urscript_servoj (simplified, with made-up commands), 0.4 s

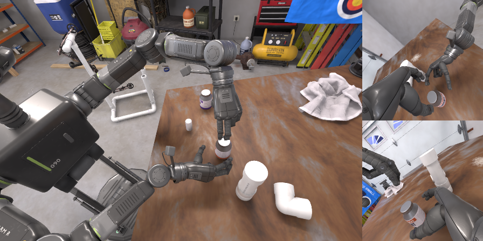R joints 85 -1 -92 72 -160 31 -36, 573 269 1021, 8 92 -37, 100 -9 0, 90, tips 15 -6 124, 23 100 125, 7 99 125, -10 41 64, -22 40 58. L joints -52 131 63 66 135 -71 -44, 563 315 1132, 1 0 -100, -57 82 0, 70, tips 15 -4 125, 23 -89 125, 6 -89 125, -10 -41 65, -21 -39 59. Torso joints 273. Camera 666 -14 1590, -39 50 -77, 86 49 -12
right: servoj([1.4828, -0.0260, -1.5973, 1.2634, -2.7850, 0.5414, -0.6308])
right: rq_move(15)
right: set_thumb([0.015, -0.006, 0.124])
right: set_index([0.023, 0.100, 0.125])
right: set_middle([0.007, 0.099, 0.125])
right: set_ring([-0.010, 0.041, 0.064])
right: set_little([-0.022, 0.040, 0.058])
left: servoj([-0.9051, 2.2867, 1.0939, 1.1600, 2.3578, -1.2402, -0.7690])
left: rq_move(69)
left: set_thumb([0.015, -0.004, 0.125])
left: set_index([0.023, -0.089, 0.125])
left: set_middle([0.006, -0.089, 0.125])
left: set_ring([-0.010, -0.041, 0.065])
left: set_little([-0.021, -0.039, 0.059])
set_torso([0.273])

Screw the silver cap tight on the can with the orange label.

right: servoj([1.5423, 0.1005, -1.5972, 1.4503, -2.7403, 0.5998, -0.6188])
right: rq_move(14)
right: set_middle([0.006, 0.099, 0.125])
right: set_ring([-0.010, 0.041, 0.066])
right: set_little([-0.021, 0.040, 0.058])
left: servoj([-0.8954, 2.2881, 1.0953, 1.1552, 2.3603, -1.2544, -0.7653])
left: set_ring([-0.010, -0.040, 0.066])
left: set_little([-0.021, -0.039, 0.060])
